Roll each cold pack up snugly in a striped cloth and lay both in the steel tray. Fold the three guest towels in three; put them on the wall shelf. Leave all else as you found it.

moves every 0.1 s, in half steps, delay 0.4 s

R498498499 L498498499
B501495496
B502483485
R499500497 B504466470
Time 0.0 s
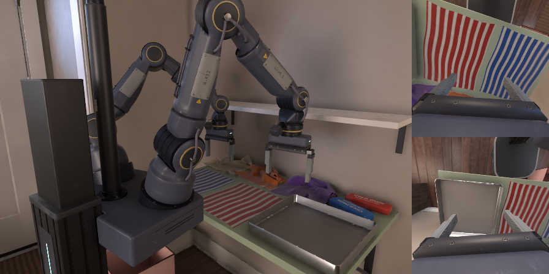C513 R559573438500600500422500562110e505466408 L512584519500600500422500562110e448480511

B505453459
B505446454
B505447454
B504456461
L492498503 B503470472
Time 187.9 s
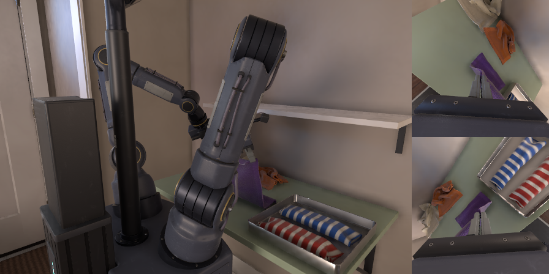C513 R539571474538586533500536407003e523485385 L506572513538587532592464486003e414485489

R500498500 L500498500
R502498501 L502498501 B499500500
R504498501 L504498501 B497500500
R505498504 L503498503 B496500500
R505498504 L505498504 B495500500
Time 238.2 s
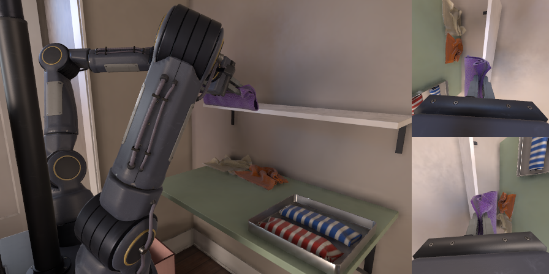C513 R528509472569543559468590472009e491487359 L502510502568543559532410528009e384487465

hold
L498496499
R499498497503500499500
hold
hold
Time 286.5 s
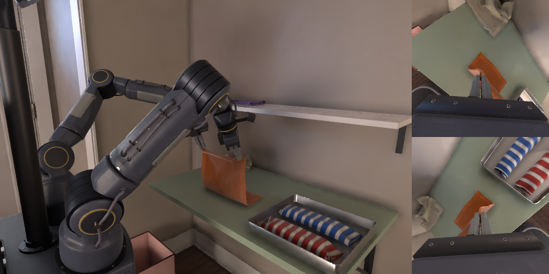C513 R528574483533590530498532405004e496505390 L494574522534590529594469487003e398505512

R468528473494500504500 L468530473495500507500
R466528472493500506500 L465530474493500506500
R466528472493500506500 L466528472493500506500
R466528470493500508500 L464528469493500508500
R466526470492500510500 L466526470494500511500
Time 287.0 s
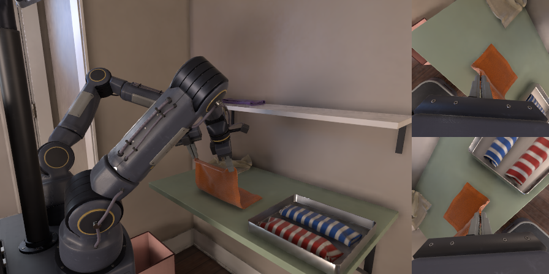C513 R520582476529592526497528404004e494504387 L486582515529592525596473489003e395503511

R464526469490500509500 L464526469492500510500
R463526469490500509500 L463526469492500510500
R463524469492500510500e508508495 L462524471492500510500
R465524468491500512500e508508495 L464524469491500512500
R465526468489500511500e507506498 L463524469491500512500
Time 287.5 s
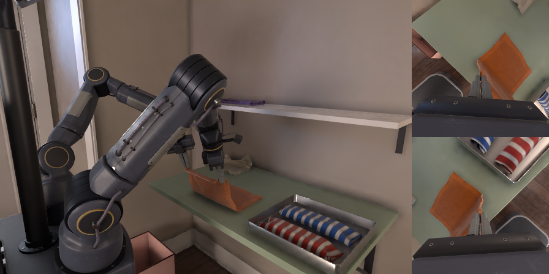C513 R511590469523595520495522402004e494503385 L477590508523595519597479490003e394503511

R464524469490500509500 L464524469492500510500e498508510
R464524469493500508500 L464524469493500508500
R464524469495500507500 L464526469495500507500
R464526469496500505500 L464526471496500505500
R466526470497500503500 L466526472497500503500
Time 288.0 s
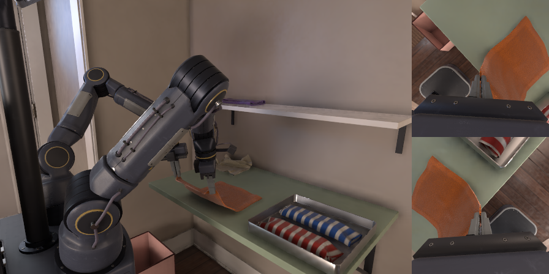C513 R502597461514598512494513401004e495504384 L468597500514598512599487492003e393503512

R466526472497500503500 L466526472497500503500
R469522473497500503500 L469522473497500503500
R474520477497500503500 L472518477499500504500
R481514482 L480512484
R487508489 L488508491499500502500
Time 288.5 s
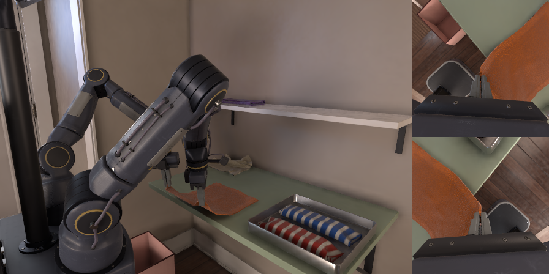C513 R493604453509599508493509401004e494503383 L459604492509599507599492492003e393504513

L493504495
hold
hold
hold
R493498495497500501500 L495498496499500502500
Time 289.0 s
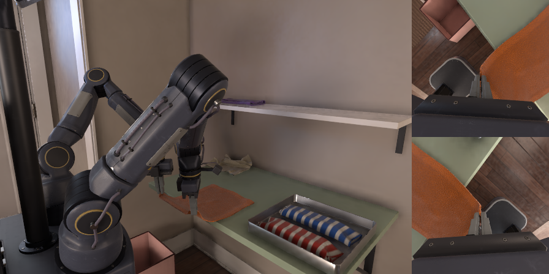C513 R488609448507600506493507400004e494503383 L454609487507600506599494492003e393503512

R490498492 L492496493
R493494495494500504500 L493492495496500505500
R500490500493502506500 L500488500495500507500
R509482510493500508500 L510482508492500510500
R517476517490500509500 L520476516492500510500
R522476521489500511500 L524476522491500512500
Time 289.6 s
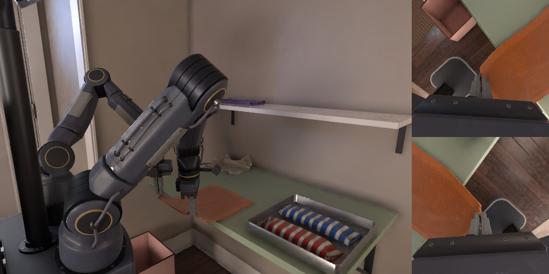C513 R487609447506600505493506400004e494503383 L453609487506600505600494492003e393503512

R525480520489500511500 L522482521491500512500
R525484520489500511500 L524484522491500512500
R524488522492500510500 L524488522492500510500
R526492523492500510500 L524492522492500510500
R526496521489500511500 L524498522489500511500
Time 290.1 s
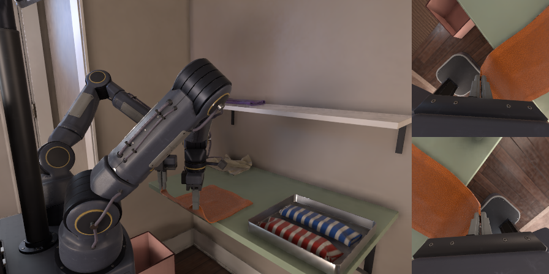C513 R490604450498600498492498400004e496505384 L456604489498600499600502493003e394506515

R526500523489500511500 L526500523489500511500
R526504523489500511500 L526502523491500512500
R525504520489500511500 L524504522491500512500
R525504520489500511500 L524506522491500514500
R523510519489500511500 L522510521491500512500
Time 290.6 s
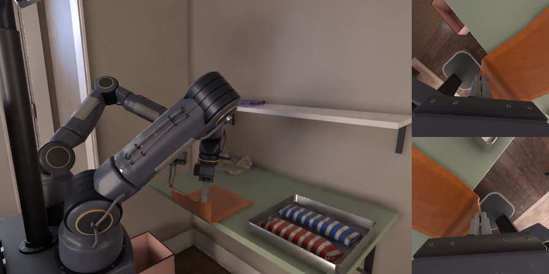C513 R497602456488599490493489401003e502512391 L463602495488599490599511492003e400512518

R521516519489500511500 L521514519491500512500
R521520519489500511500 L519520518489500513500
R519522518489500511500 L519522518489500513500
R518524515489500511500 L518524515491500512500
R517526513490500509500 L516526515492500510500
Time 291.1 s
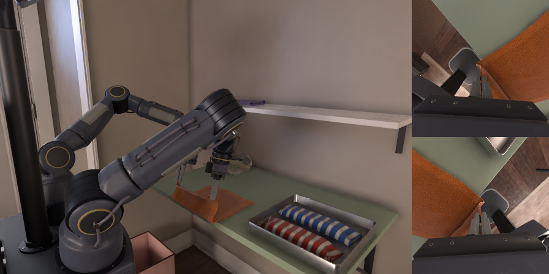C513 R504603462478596481495479402003e506521400 L470603501478596481597521490003e409521520

R515526512493500508500 L514528514495500509500
R513528511493500508500 L513528511495500509500
R512528509493500506500 L512528509495500509500
R508524507494500504500 L508524507495500507500
R505518504496500505500 L504518506497500503500
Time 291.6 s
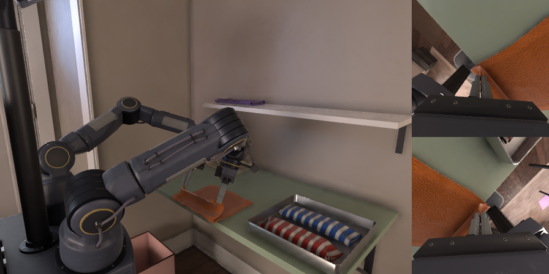C513 R509610467468590472497470405003e509532411 L475609506468591472595530488003e419533521

R502510501 L501510503497500501500
R500504500
hold
L498500499
hold
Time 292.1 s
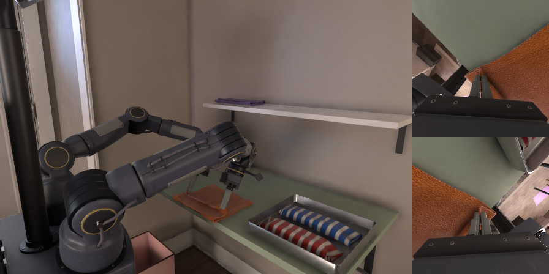C513 R512616469462587467499464407003e509541418 L478616509463587468593535487003e425542519

hold
R499498497
R499498497500500500521 L498498499500500500521
hold
hold
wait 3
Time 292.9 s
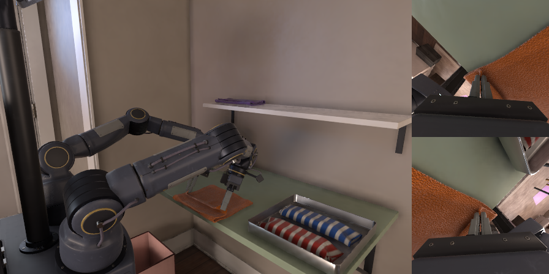C513 R512617469462587467499465407003e509542418 L479617509463587467593535487003e426543519

hold
hold
hold
R501500503 L501500503
R507500505501500498500 L506500507503500499500
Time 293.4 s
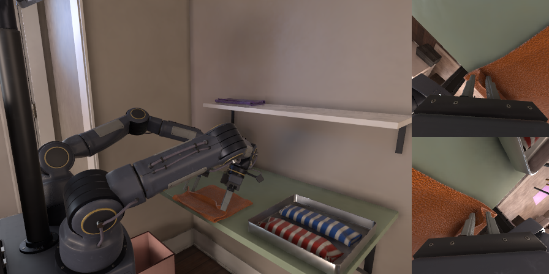C513 R512617469462587467499464407024e509542418 L479617509462587467593535487024e426543519

R515502512504498495500 L512502513504500495500
R521502517507498492500 L518502520507500492503
R526502521508500490500e498512510 L522504526508500490500
R528500521508502490503e499514508 L522502526510500491504
R526500521507510488500 L521500523512490492500
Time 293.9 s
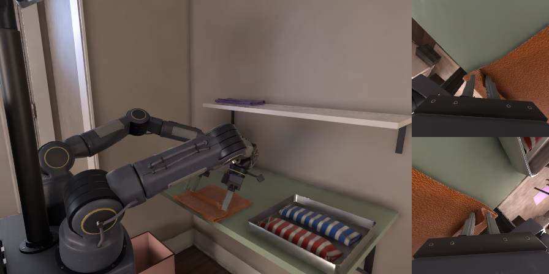C513 R514617470463587468499465406024e509542419 L480617510463587468593535487024e426544519

R523498519506518485505 L520498520514480492505
R520494516504524482500 L518494520515476493500
R520492514504528482500 L517492517515474493500
R520490514504528482500 L516490515517472494500e495492502
R518490513504528484503 L515490516517472494504e495492502
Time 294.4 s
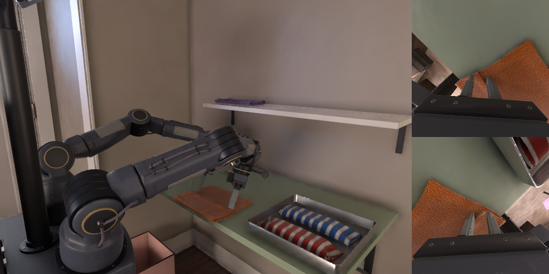C513 R521618476470592475492471405029e509544420 L486618516471592474596528494029e428544518

R517490513504528482500 L515490516515472493500
R515490512504528482500 L514490514515472493500
R515492510504526482500 L512492513515472493500
R515492510504526484500 L512494513515472495500
R513494511502530488500 L511494515512470496500
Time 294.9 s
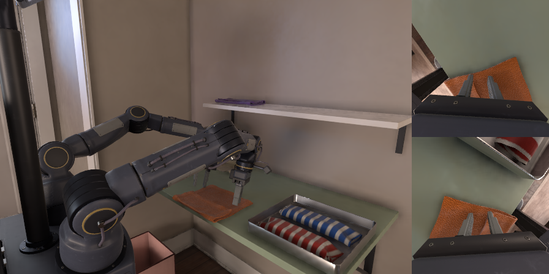C513 R526616480479597484465478409032e508540419 L491616521482597483595522521033e426541518

R513496511502532490503 L512496513508470497503
R512498509502532494500 L511498511505470498500
R512496509502530494504 L510498508505468498500
R510496508502530494500 L508496507505468498500
R510496508502532494500 L507496509505468498500
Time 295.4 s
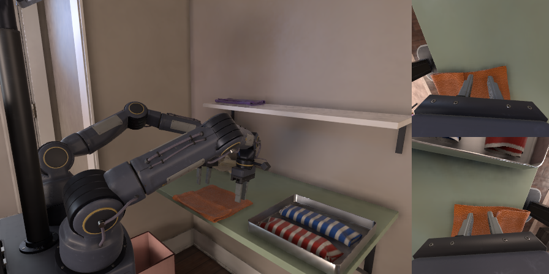C513 R531615483489599491440486421032e507536418 L494615525490599491587513548033e425537517

R510498508502532494500 L509498510505470498500
R510498508502532494500 L510498508505470498500
R508498507500532494500 L508498507505468498500
R508496507502532494503 L508498507505468498503
R507498509502530494500 L507496509505468498500
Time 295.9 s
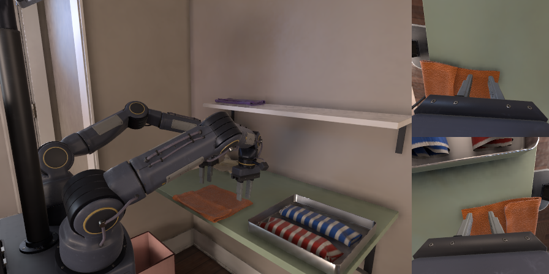C513 R534614486492600495420491441036e506535419 L497614528494600493570509571036e426536516

R511498506502532494500 L507498509505468498504
R511498506501532496500 L507498509505468498500
R511498506501532496500 L510498508505468498500
R508500507500532496500 L509500510505468498500
R508502507501532496500 L507502509503468497500
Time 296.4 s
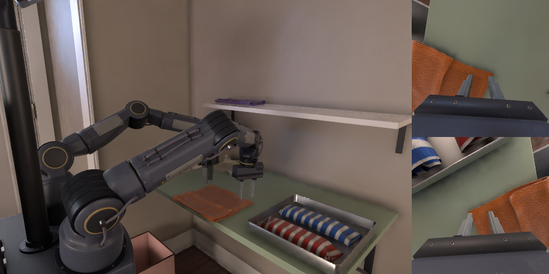C513 R537614488497600498406496467036e505534421 L500614530498600496546504588040e427535515

R508506507501528498500 L506506507503472499500
R507512503501524498500e504520512 L504510506500476500500
R504510501501516498500e506518507 L503510503500482500500
R503504499500512500500 L499506502500488500500
R500500500 L498500499
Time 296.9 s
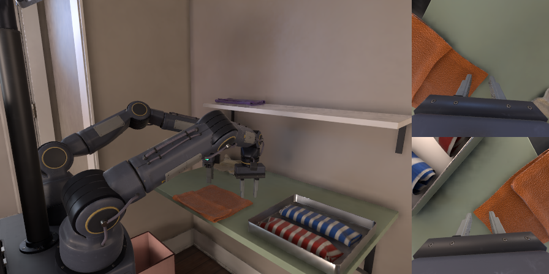C513 R540615490499600500400499495039e504535423 L502615533500600500519500598040e429536513

hold
hold
hold
R498500499 L498502499
R496504499 L498504499
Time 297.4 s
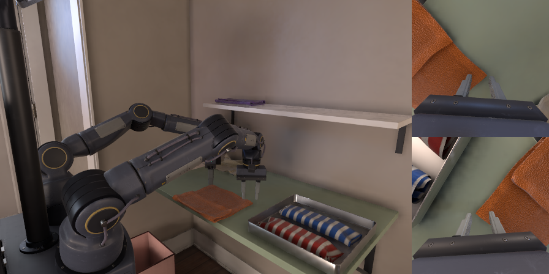C513 R541617491500600499400500507039e504538424 L503616534500600500507500600040e430538512

R497510497501500503500 L498510499498500499500
R499514497500500504500 L497512501496500500500
R499516497502500505500 L497516501494500500500
R496514499502500505500 L497516501494500500500
R497510497 L498512499
R498506499 L498506499
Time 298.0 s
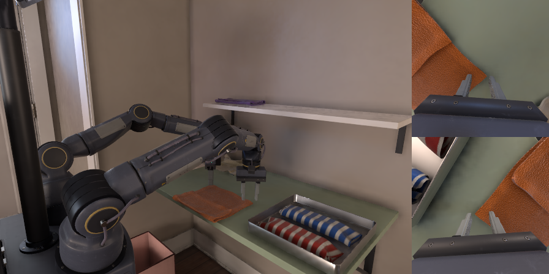C513 R541618490498600500400498507039e505538424 L503618534500600499507501600040e430538513

R499502497
hold
L498498499
hold
hold
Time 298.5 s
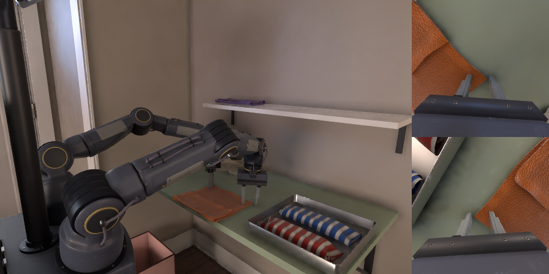C513 R541621491495600501400495507039e506541424 L503621534500600495507505600040e431542513

R498500499 L498500499
R498502499 L498502499
R498504499 L498504499
R498506499 L498506499
hold
R498504499500500500495 L499504497500500500495
R496504499 L498504495
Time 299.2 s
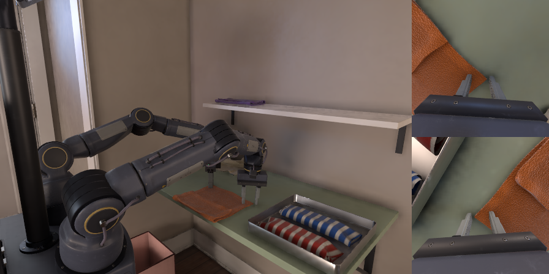C513 R541622490496600500400495507039e506541424 L503622534500600495507505600040e431542514

R492504499500500500489 L498504493500500500489
R490504498 L497504492
R494504500500500500493 L496504494500500500490
R492504499 L497504492
R494504498500500500494 L498504495502500501496
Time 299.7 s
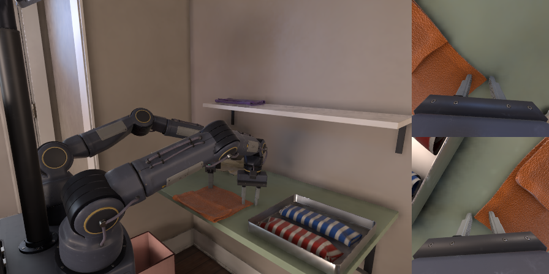C513 R540622491495600501400495507031e506542425 L503622534500600495507505600037e431543514

R492504499 L497504492
R494504498499500497495 L497504492502500501494
R492504499 L497504492500500500500
R492504499500500500496 L496504494500500500497
R490504498 L497502492
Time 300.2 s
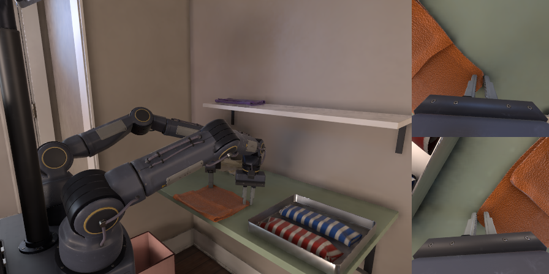C513 R539622491494600501400494507016e506541424 L503622532500600495508505600017e431542513

R493504497500500500495 L497504492
R491504496 L497504492
R491504496 L497504492
L497504492
L496502494500500500495
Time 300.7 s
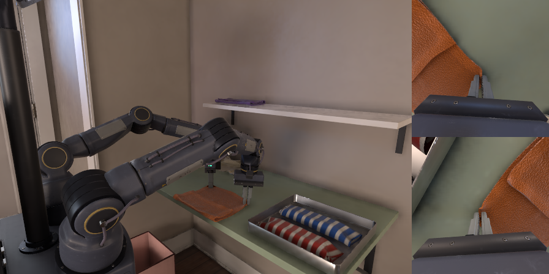C513 R537622491495600501400495507003e505540424 L503622531500600495507505600006e431541513

hold
L497504497
hold
R496504499
hold
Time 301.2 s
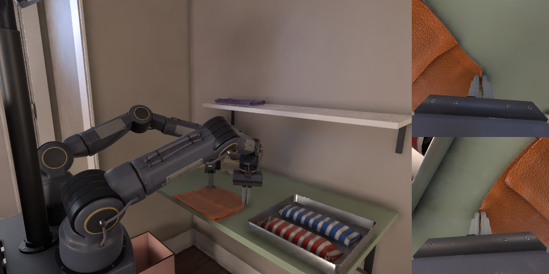C513 R536622491495600501400495507003e505539423 L503622530500600495507505600006e430540513

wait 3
R496498499 L497500497
R496492499498500499500 L497494497502500501500
R494482498499500497500 L495482496504500501500
R495470496500500496500 L493470495504500500500
R492462493500500494500 L489462494506500500500
R489460489500500494500 L486462491506500500500
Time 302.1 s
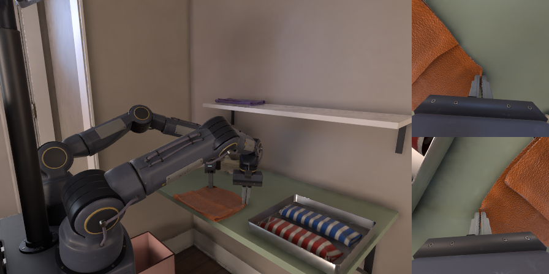C513 R536622491495600501400495507003e505539423 L503622530500600495507505600004e430540513

R487462489500500494500 L485462490507500498500
R485462488503500493500 L483462489506500496500
R482464485505500491500 L482464485507500494500
R479466481507500492500 L479466481508500490500
R478470479507500492500 L476468478510500491500
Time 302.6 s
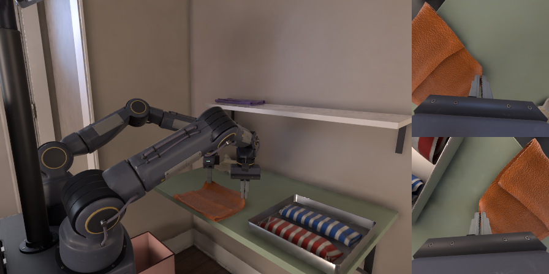C513 R535614489499600500400499507003e504532421 L501614528500600500508500600004e428533512

R476474478508500490500 L474472479510500491500
R474478477508500490500 L474478477508500490500
R472482477508500490500 L474484477508500490500
R471484476509500488500 L471486476508500490500
R469486473511500489500 L469488473508500490500
